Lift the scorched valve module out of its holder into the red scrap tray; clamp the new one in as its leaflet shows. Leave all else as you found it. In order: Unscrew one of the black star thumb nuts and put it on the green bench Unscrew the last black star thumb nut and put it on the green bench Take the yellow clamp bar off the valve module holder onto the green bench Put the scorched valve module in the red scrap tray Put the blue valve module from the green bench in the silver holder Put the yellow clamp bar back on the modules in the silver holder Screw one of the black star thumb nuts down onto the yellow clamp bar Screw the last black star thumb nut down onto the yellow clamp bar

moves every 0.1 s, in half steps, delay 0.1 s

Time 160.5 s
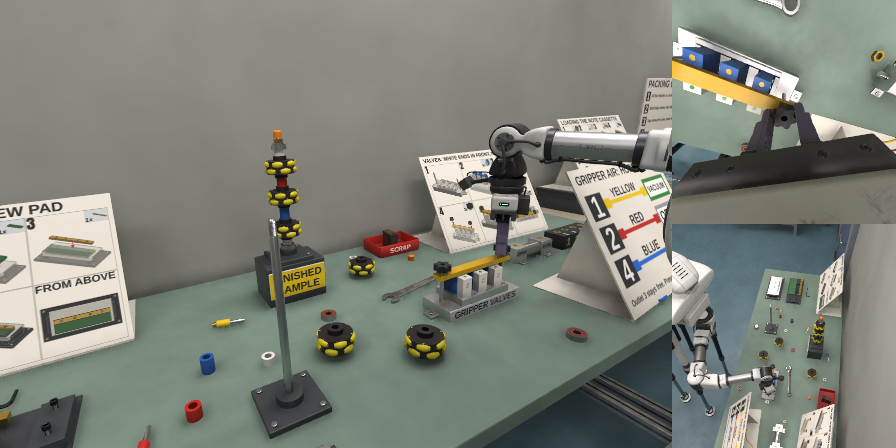C516 R588578433499600500555500584029e648524365

R503500496500624500500
R503500496500624500500
R502500495500622500500
R502500495501622502500
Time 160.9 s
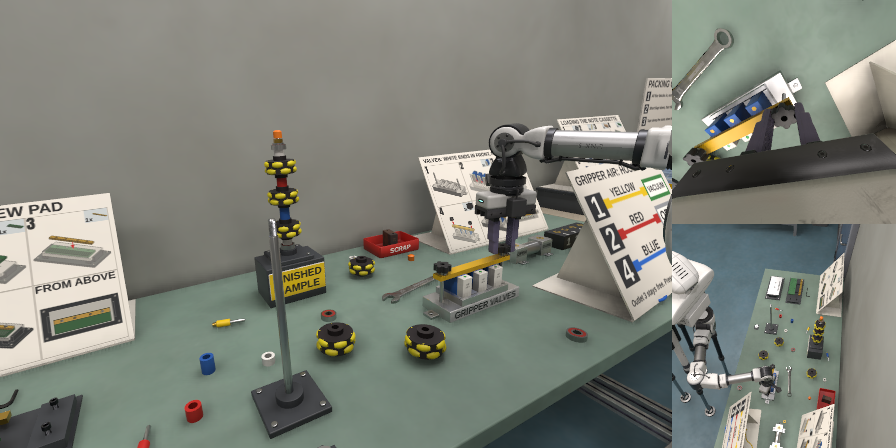C516 R588578433500600500600500509029e648523365

R500500496501622502500
R500500496501614502515
R500500496501574502511
hold
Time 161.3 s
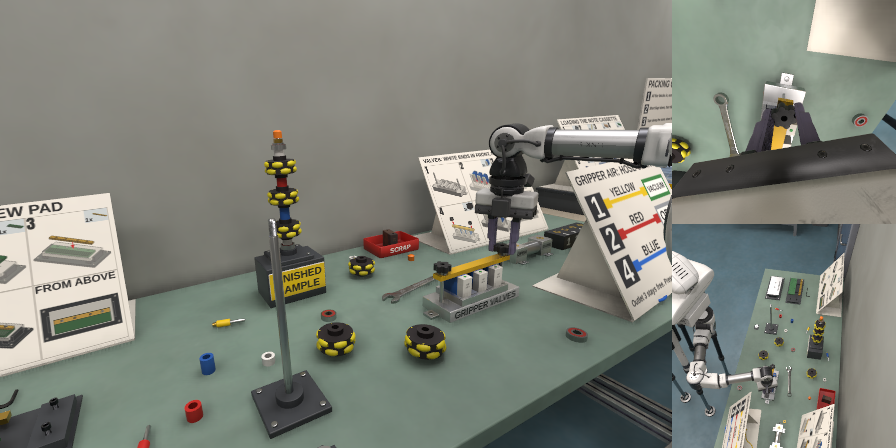C516 R589578433500600500574500433029e648521365

Re499560503
R498500496501500502500
R500500500
R500500500500492500500
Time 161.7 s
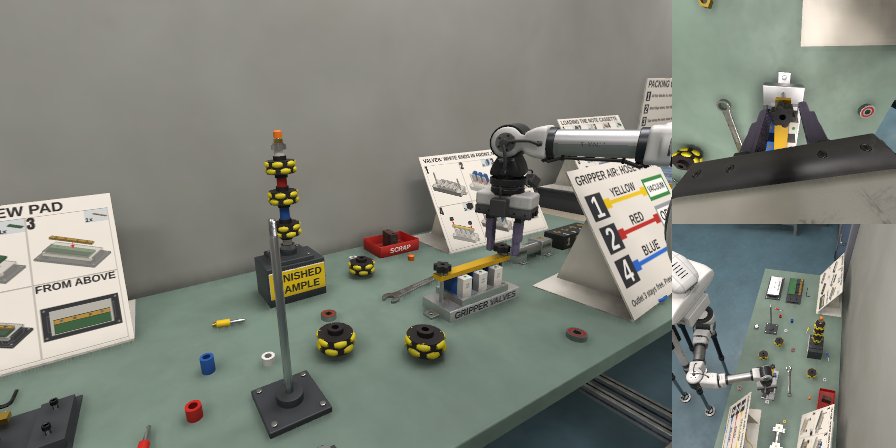C516 R588578433500600500570500429040e648521365

R500500500500454500500
R500500500500412500500
R500500500500390500500
R500500500499384498500
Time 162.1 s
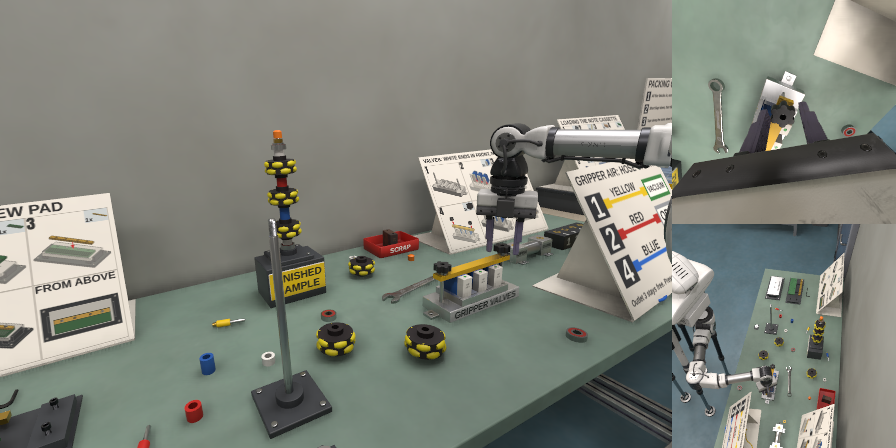C516 R588578433500600500593501464040e648521365

R500500500499384498500
R500500500500384500500
R500500500500386500500
R500500500500386500500
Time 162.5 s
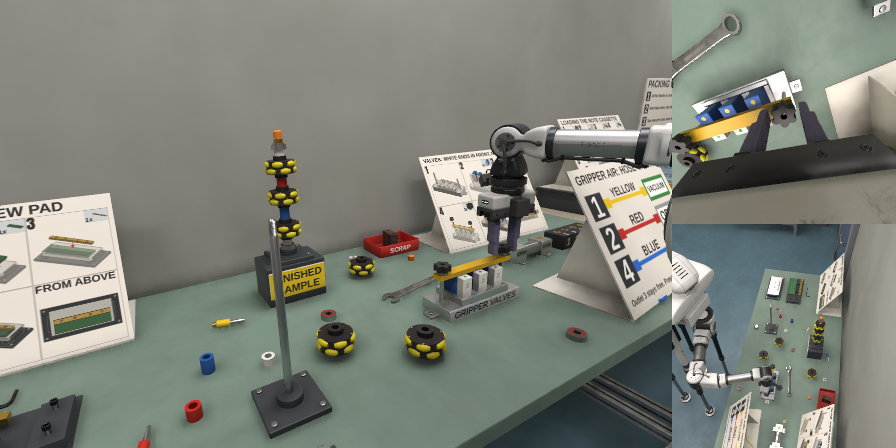C516 R588578433500600500589500546040e648521365

R500500500500384500500
R500500500500384500500
R500500500502386499500
R500500500502386499500
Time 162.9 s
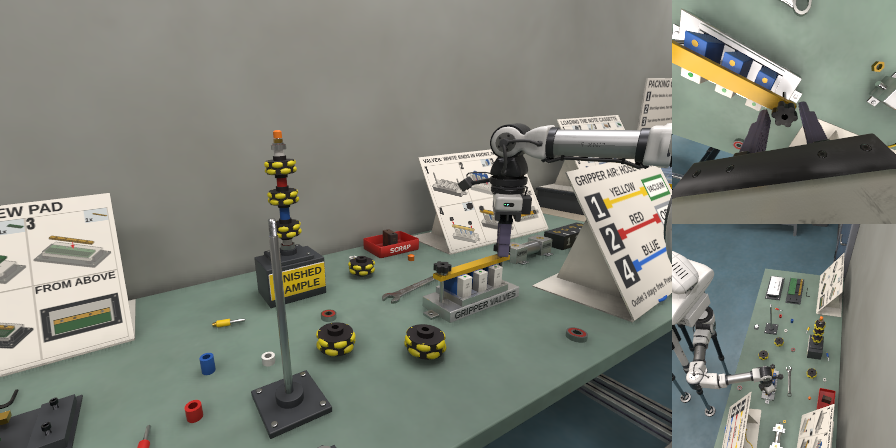C516 R588578433499600500525500597040e648521365

R500500500499384498500
R500500500499384498500
R500500500499386498500
R500500500500386500500
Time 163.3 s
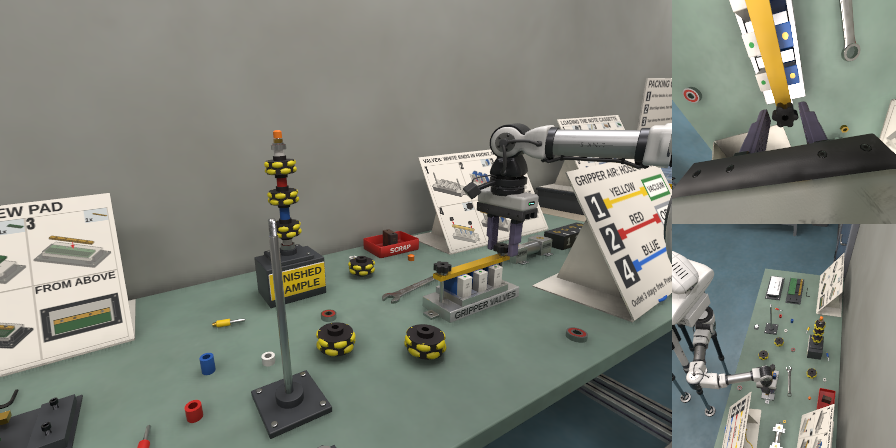C516 R588578433500600500444500583040e648521365

R500500500500384500500
R500500500500384500500
R500500500499386498500
R500500500499394498460
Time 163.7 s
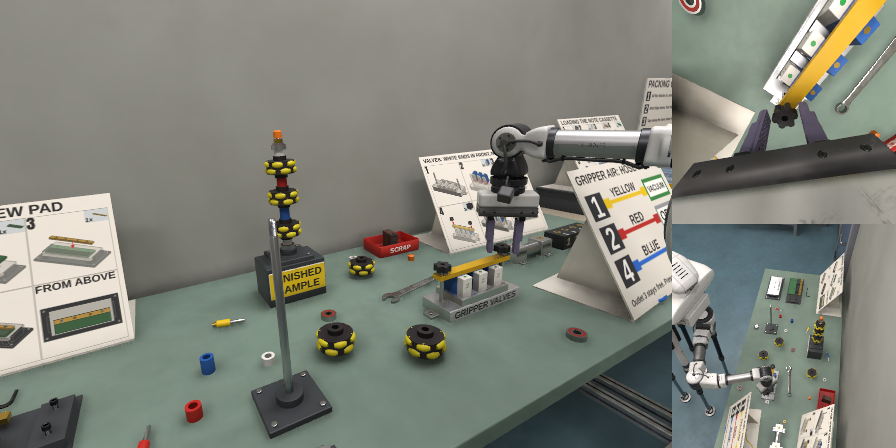C516 R588578433499600500401499514040e648522365

R500500500500432500500
R500500500500474500500
hold
hold
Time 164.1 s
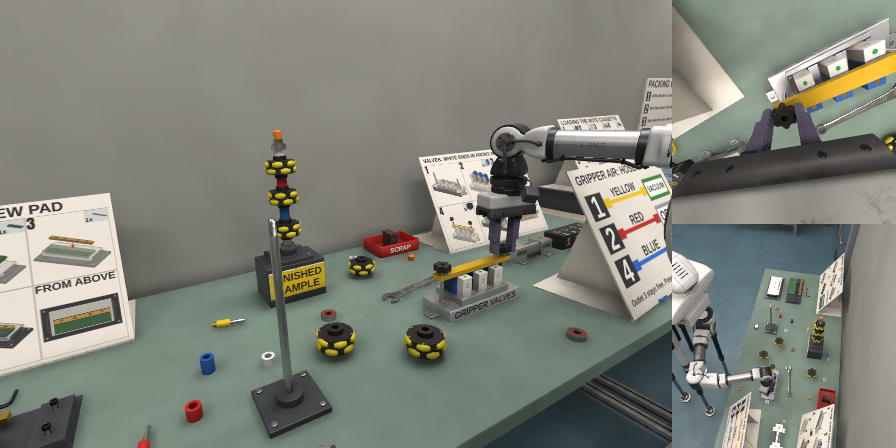C516 R588578433500600500404500473030e648522365

R500500500500500500500
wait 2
R500500500500550500500
R500500500500600500500
R500500500500620500500
R500500500500622500500
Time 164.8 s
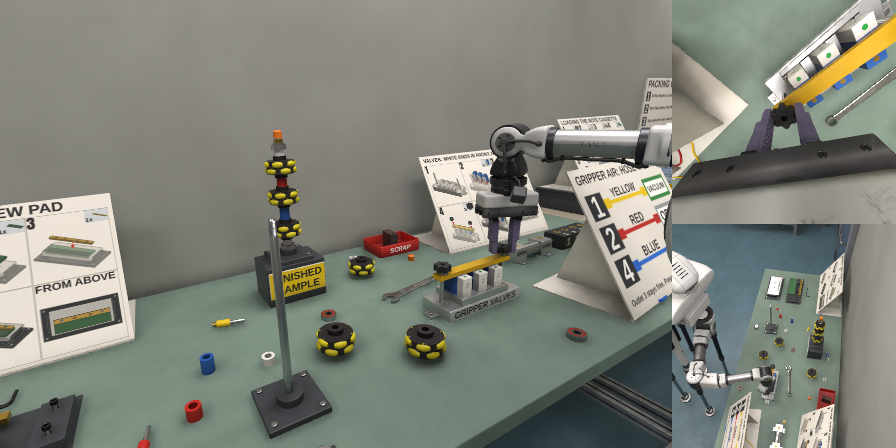C516 R588578433500600500400500508029e648521365

R500500500500622500500
R503500501501622502500
R502500499501622502500
R502500499501624502500
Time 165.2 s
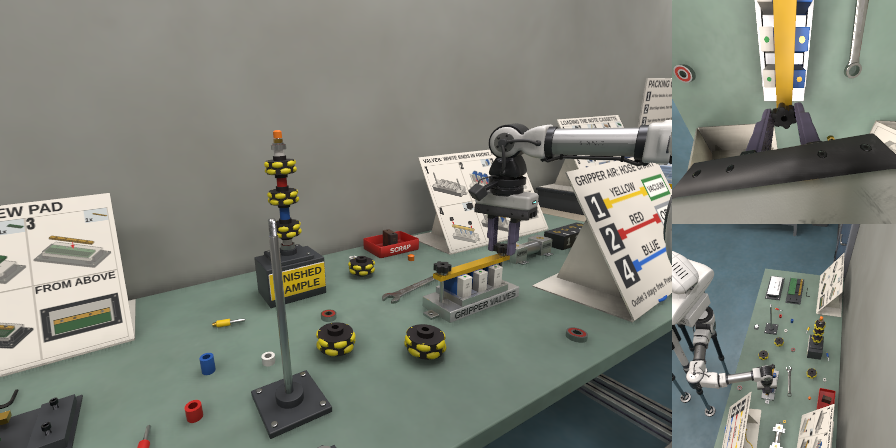C516 R588578433500600500443500582029e648519365

R502500499501624502500
R504500498501622502500
R504500498501622502500
R503500496500622500500
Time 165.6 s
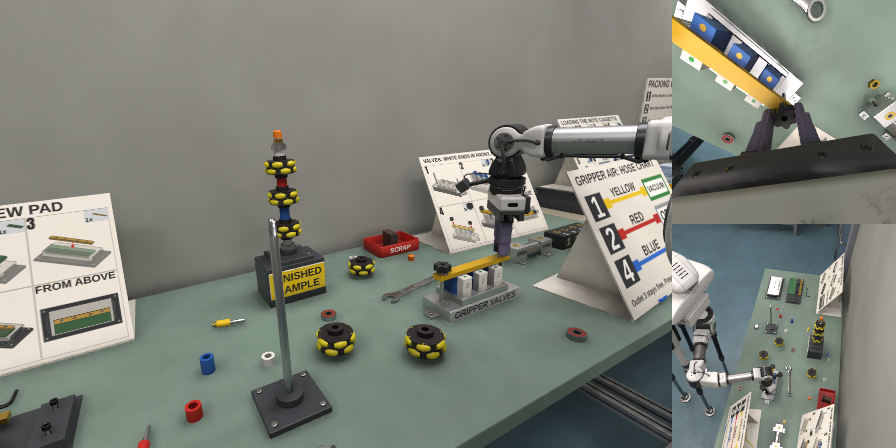C516 R588578433500600500528500596029e648518365

R503500496500622500500
R503500496500622500500
R503500496500624500500
R502500495501624502500
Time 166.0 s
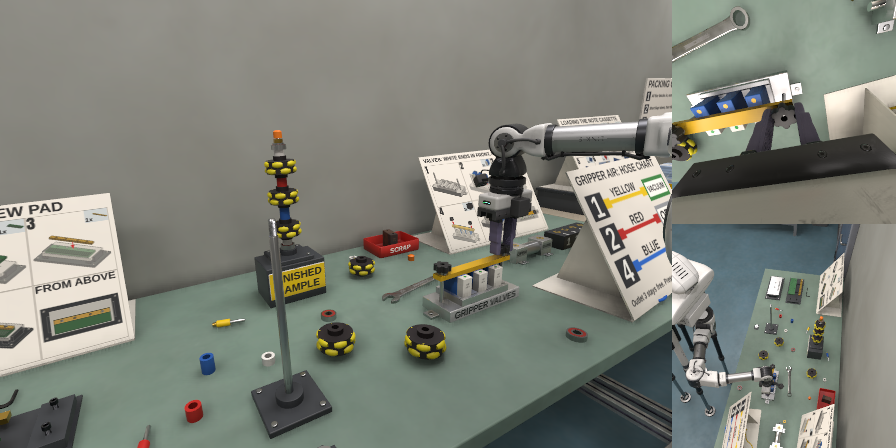C516 R588578433500600500592500538029e647515365

R502500495501622502500
R500500496501622502500
R500500496499622503500
R500500496499614503514
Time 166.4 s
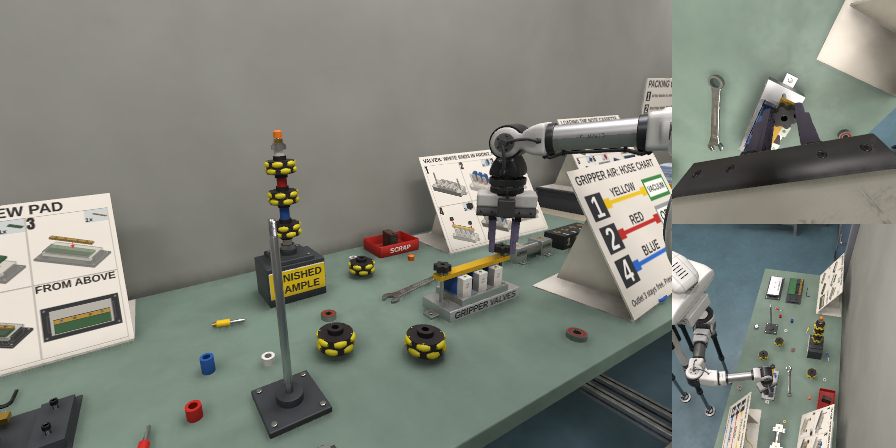C516 R589578433500600500587500451029e647512365

R498500496501572502511
R498500496501528502500
hold
hold
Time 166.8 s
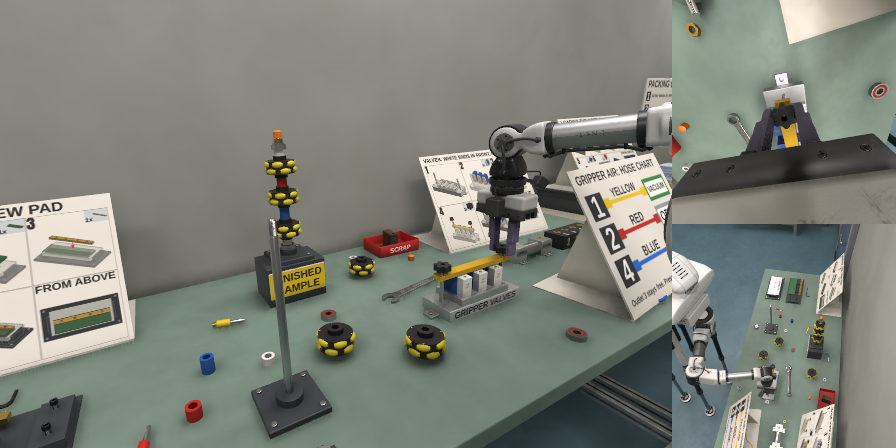C516 R589578433500600500549500413032e647510365

hold
R500500500500492500500
R500500500500452500500
R500500500500410500500
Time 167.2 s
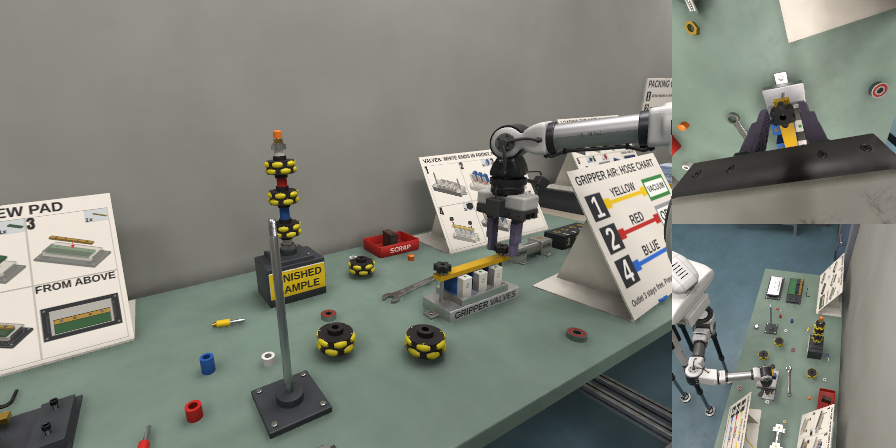C516 R588578433500600500551500414040e647510365

R500500500500390500500
R500500500499386498500
R500500500499384498500
R500500500500384500500
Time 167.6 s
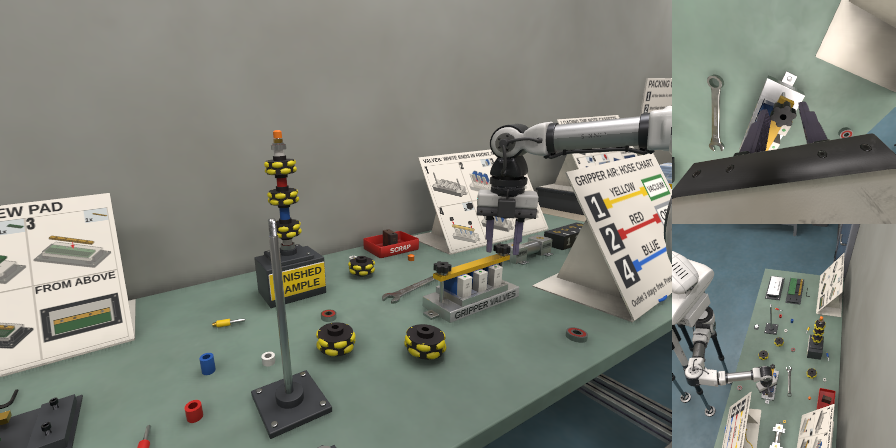C516 R589578433500600500595500469040e647512365

R500500500500384500500
R500500500500384500500
R500500500500384500500
R500500500500392500460
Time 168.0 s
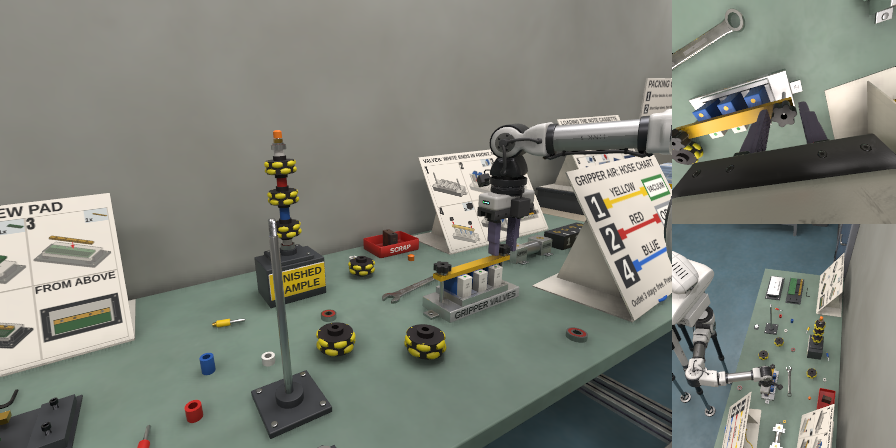C516 R588578433500600500586500551040e648514365

R500500500500432500500
R500500500500474500500
hold
hold
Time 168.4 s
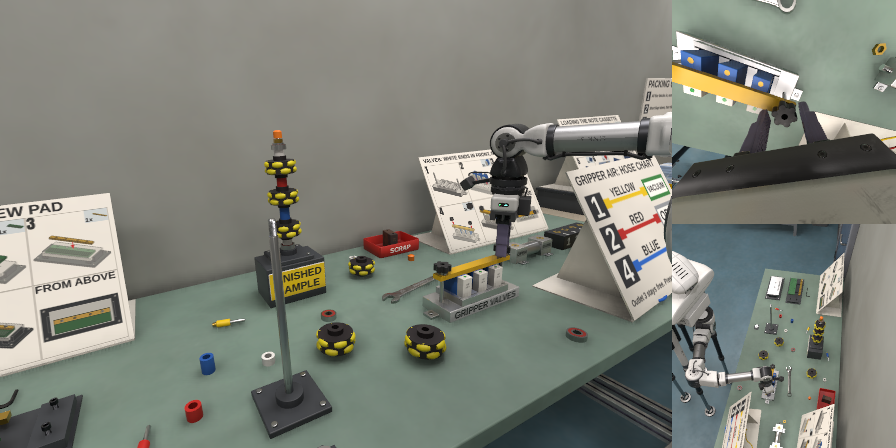C516 R588578433500600500549500587038e648515365

hold
R499500498500508500500
R499500498500550500500
R499500498500594500500
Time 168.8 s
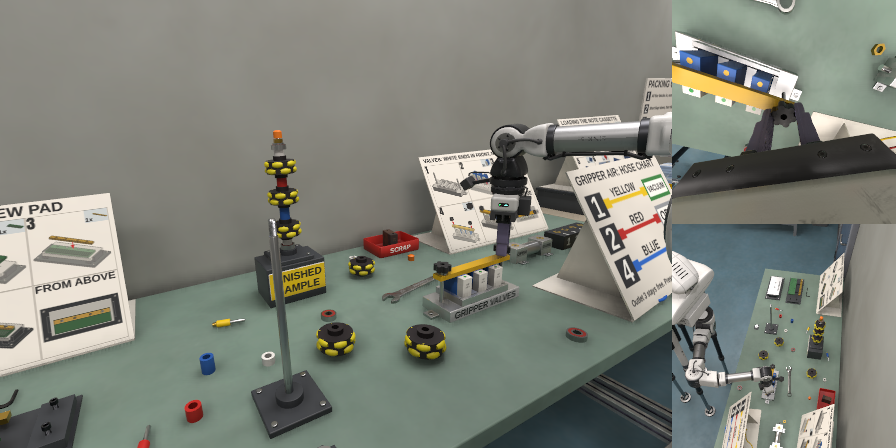C516 R589578433500600500551500586029e648515365

R499500498500616500500
R500500500501622502500
R500500500501622502500
R500500500501622502500
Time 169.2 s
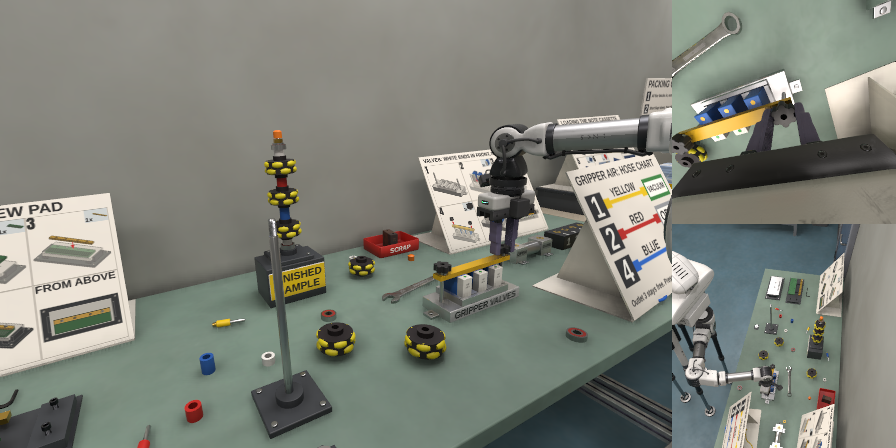C516 R588578433500600500596500527029e647513365

R500500500501622502500
R500500500501620502500
R502500499501620502500
R502500499501614502515
